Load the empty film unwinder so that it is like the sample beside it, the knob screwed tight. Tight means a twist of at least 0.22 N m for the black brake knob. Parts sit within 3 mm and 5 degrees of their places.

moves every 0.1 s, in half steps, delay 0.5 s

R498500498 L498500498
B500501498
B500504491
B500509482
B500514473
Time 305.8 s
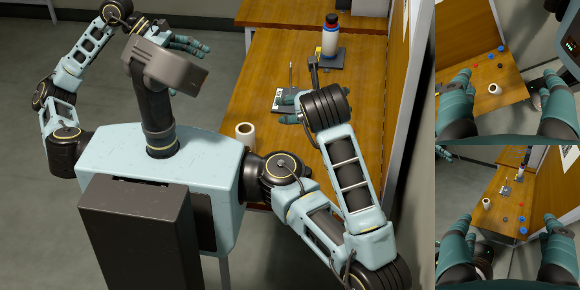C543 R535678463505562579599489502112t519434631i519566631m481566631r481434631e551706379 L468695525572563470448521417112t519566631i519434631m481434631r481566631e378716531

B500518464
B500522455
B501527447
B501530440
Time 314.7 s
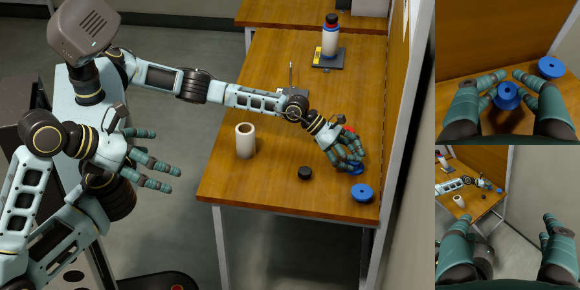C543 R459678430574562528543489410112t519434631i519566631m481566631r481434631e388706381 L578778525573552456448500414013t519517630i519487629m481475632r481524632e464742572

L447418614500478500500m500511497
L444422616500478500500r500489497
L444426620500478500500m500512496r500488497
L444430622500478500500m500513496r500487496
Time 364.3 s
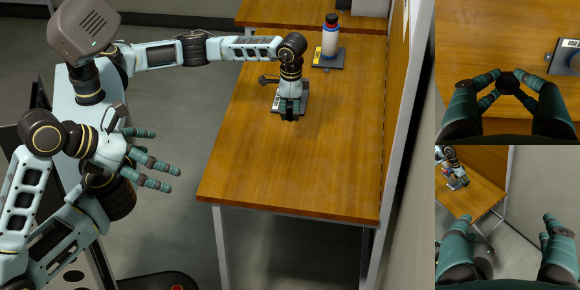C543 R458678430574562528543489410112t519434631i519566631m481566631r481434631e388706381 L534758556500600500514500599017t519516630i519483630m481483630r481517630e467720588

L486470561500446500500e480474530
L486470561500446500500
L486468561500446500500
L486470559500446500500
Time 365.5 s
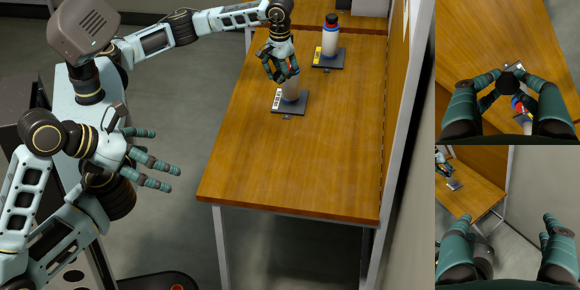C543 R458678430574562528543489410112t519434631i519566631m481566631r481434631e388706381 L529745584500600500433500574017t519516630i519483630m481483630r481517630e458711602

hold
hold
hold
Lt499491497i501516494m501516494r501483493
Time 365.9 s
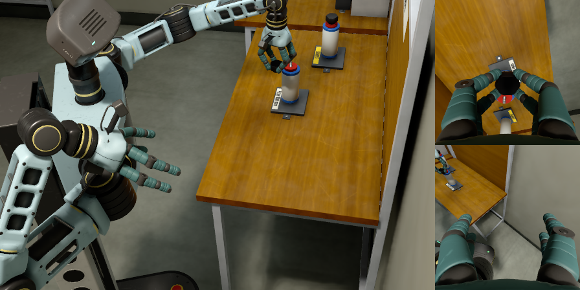C543 R458678430574562528543489410112t519434631i519566631m481566631r481434631e388706381 L527741591500600500417500556017t519516630i519483630m481483630r481517630e456709604

L498498498
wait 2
L519498521
L543498544
L560500562
L564502565
L551506555
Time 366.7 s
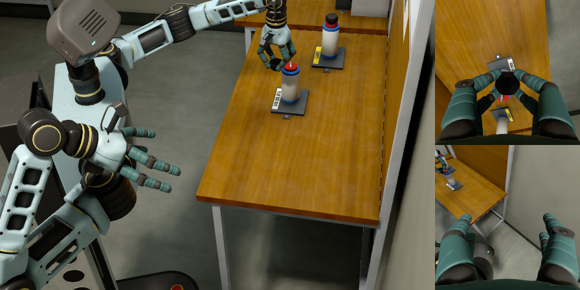C543 R458678430574562528543489410112t519434631i519566631m481566631r481434631e388706381 L527740592500600500416500553017t519517630i519483630m481483630r481517630e456709604

L535508539
L517512522
L507516511
L501518504
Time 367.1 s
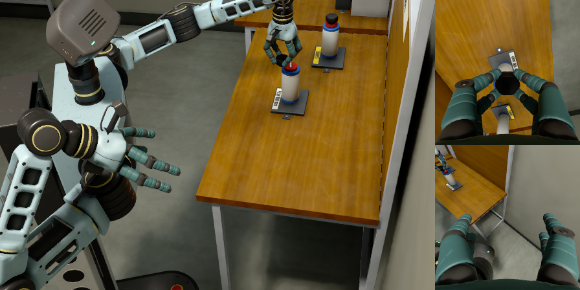C543 R458678430574562528543489410112t519434631i519566631m481566631r481434631e388706381 L534740598499600499415500553017t519517630i519483630m481483630r481517630e459707600

L500520502
L500520502
L498518500
L498512500
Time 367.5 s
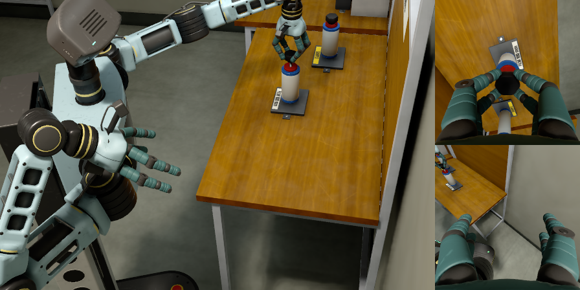C543 R458678430574562528543489410112t519434631i519566631m481566631r481434631e388706381 L540742604499600499416500554017t519517630i519483630m481483630r481517630e466703592

hold
hold
L500502500500546500500
L500502500500592500500
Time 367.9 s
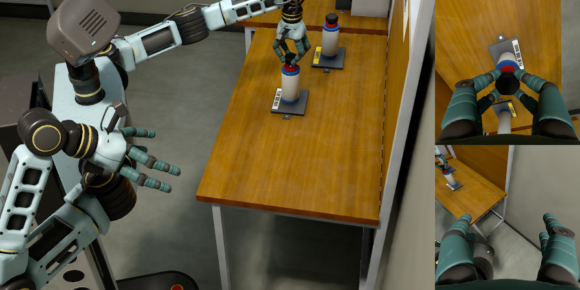C543 R458678430574562528543489410112t519434631i519566631m481566631r481434631e388706381 L540745604500600500416500554017t519517630i519483630m481483630r481517630e466704592

L500502500500632500500
L500502500500648500500
L500502500500654500500
L500502500500656500500
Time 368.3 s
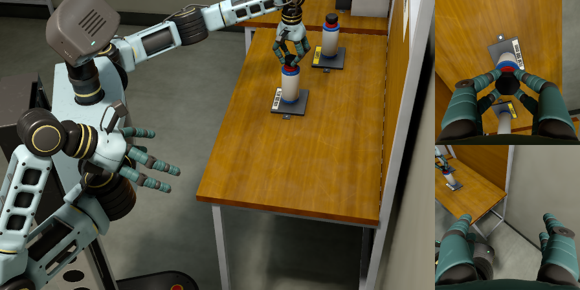C543 R458678430574562528543489410112t519434631i519566631m481566631r481434631e388706381 L540746604500600500416500554017t519517630i519483630m481483630r481517630e465705592

L500502500500656500500
L500502500500656500500
L500502498500656500500
L500502498500656500500
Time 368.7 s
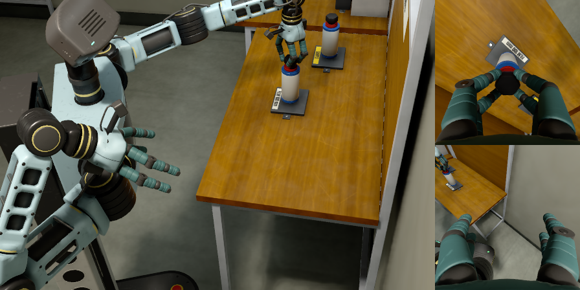C543 R458678430574562528543489410112t519434631i519566631m481566631r481434631e389706381 L540746604500600500465500594017t519517630i519483630m481483630r481517630e466704592

L500502498500658500500
L500502498500658500500
L500502498500658500500i501516493m501516494r501483493
L500502498500656500500
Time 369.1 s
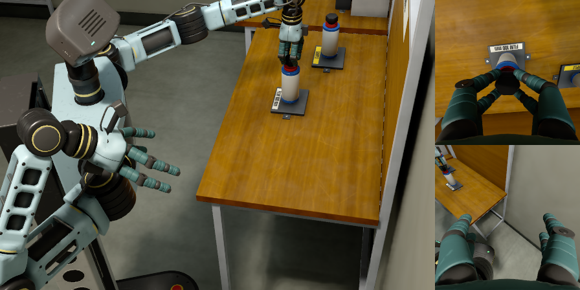C543 R458678430574562528543489410112t519434631i519566631m481566631r481434631e389706381 L540746604500600500545500589017t519517630i519483630m481483630r481517630e466704592

L500502500500656500500
L498502500500656500500
L498500500500656500500
L498500500500658500500
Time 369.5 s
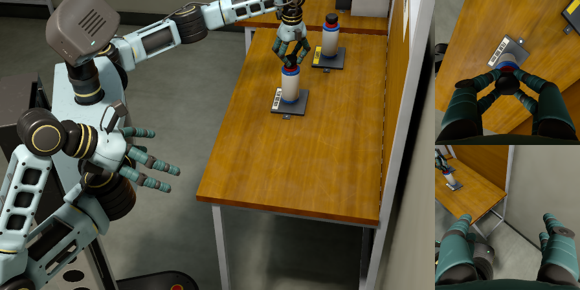C543 R458678430574562528543489410112t519434631i519566631m481566631r481434631e389706381 L540746604500600500596500527017t519517630i519483630m481483630r481517630e465703593

L500500500498658500500
L500500500498656500500
L500500500500654500500
L500500498500654500500
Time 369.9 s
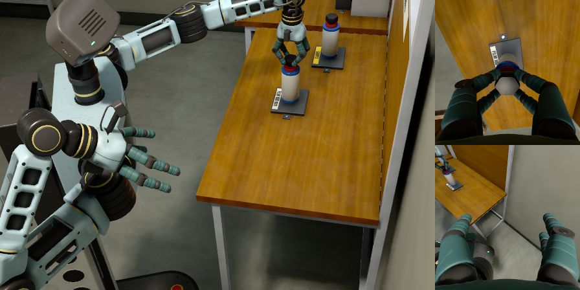C543 R458678430574562528543489410112t519434631i519566631m481566631r481434631e389706381 L540746604500600501585501447017t519517630i519483630m481483630r481517630e465703593

L500500498500656500500
L500500500500656500500i501516494m501516494r501483494
L500500500500656500500i501516494m501516494r501483494
L498500500500648500500t500493497i501512495m501512495r501487495
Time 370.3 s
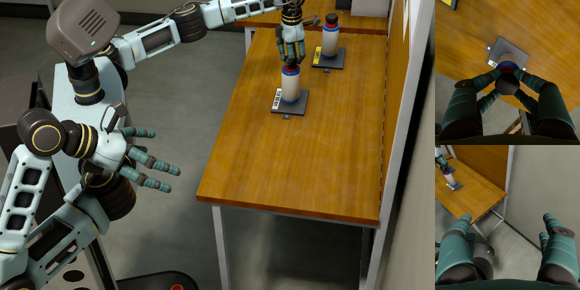C543 R458678430574562528543489410112t519434631i519566631m481566631r481434631e388706381 L540746604500600500518500402017t519517630i519483630m481483630r481517630e465702593

L498500500500616500500t500497500i500504499m500504499r500495499
L500500500500576500500t500501500i500499500m500499500r500501500
Lt500503500i500497500m500497500r500503500
L500500498500516500500t500505500i500495500m500495500r500504500
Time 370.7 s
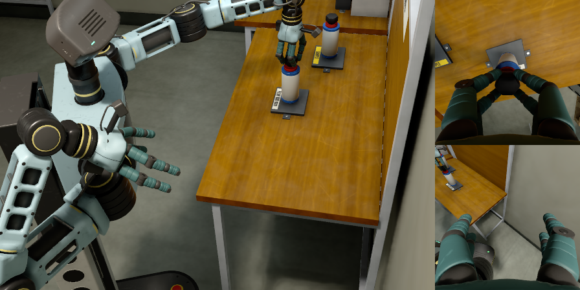C543 R458677430574562528543489410112t519434631i519566631m481566631r481434631e389706381 L540746604500600500440500420017t519517630i519483630m481483630r481517630e465702593

Li500496500
L498500500
Li500499500r500501499
Lr500501499
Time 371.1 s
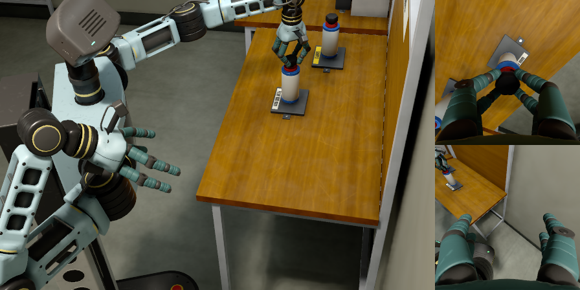C543 R458678430574562528543489410112t519434631i519566631m481566631r481434631e388706381 L540746604500600500405500468020t519518630i519482630m481482630r481519631e465702594

hold
Li500499500m500499500
L498500500500476500500t500502500r500501500
L498498500500434500500i500498500m500498500r500501501
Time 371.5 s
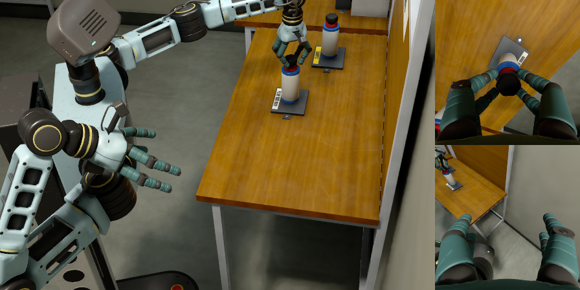C543 R459678430574562528543489410112t519434631i519566631m481566631r481434631e388706381 L540746604500600500404500473028t519522630i519478630m481478630r481522631e465702593

L498498500500392500500
L496498499500366500500t500501501i500498501r500501501
L496500499500356500500
L496500499500354500500
L498500500500352500500
